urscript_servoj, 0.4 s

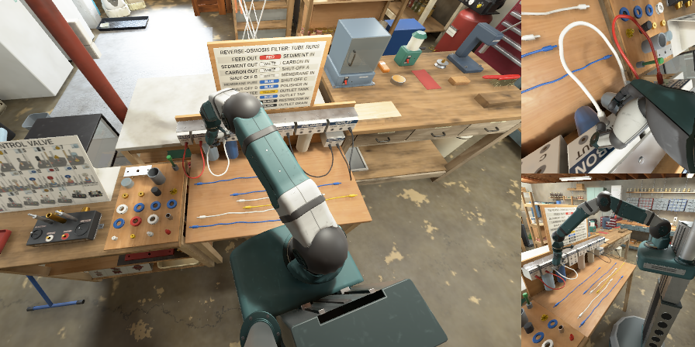R joints -14 63 68 35 -86, 696 123 208, 29 -55 -79, -1 82 -57, 21, tips 21 20 108, 17 68 108, 7 43 67. Torso joints 843. Base. Head -18 58. Camera 6 151 980, 50 -16 -85, -31 -95 0
servoj([-0.2425, 1.1001, 1.1951, 0.6154, -1.5078])
rq_move(200)
set_thumb([0.021, 0.020, 0.108])
set_index([0.017, 0.068, 0.108])
set_middle([0.007, 0.043, 0.067])
set_torso([0.843])
set_base([0.000, 0.000, 0.0000])
set_head([-0.3142, 1.0174])

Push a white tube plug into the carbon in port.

servoj([-0.2896, 0.9157, 1.4855, 0.4771, -1.3810])
rq_move(205)
set_thumb([0.017, 0.023, 0.107])
set_index([0.016, 0.070, 0.107])
set_middle([0.006, 0.043, 0.073])
set_base([0.000, 0.000, 0.0009])
set_head([-0.3153, 1.0169])
